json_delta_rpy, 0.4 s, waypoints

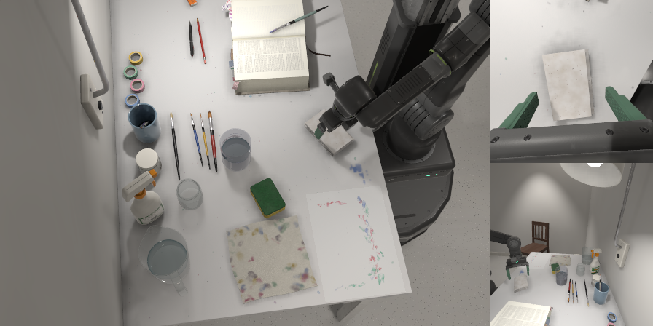R 76 -274 69, -16 -7 -98, -47 88 2, 100. Camera 758 -598 1470, -39 4 -92, 13 99 -1

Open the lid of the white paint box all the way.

{"arm": {"position": {"x": -6.9, "y": -7.7, "z": -21.1}, "rotation": {"roll": 3.7, "pitch": -6.4, "yaw": 3.0}}}
